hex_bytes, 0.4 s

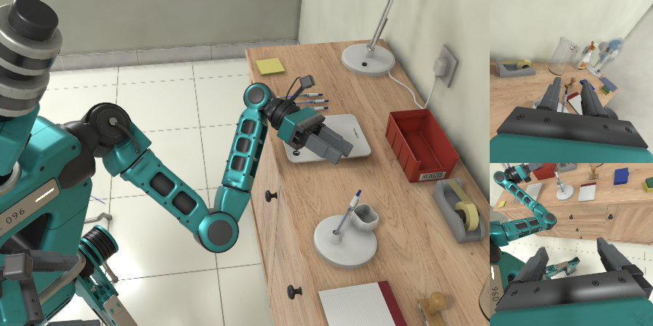R -227 618 370, 61 66 43, 45 16 -88, 94. L 196 694 740, 76 14 -64, -58 -29 -76, 40. Camera 910, 1 70 71, 100 -1 0

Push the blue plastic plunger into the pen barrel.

done
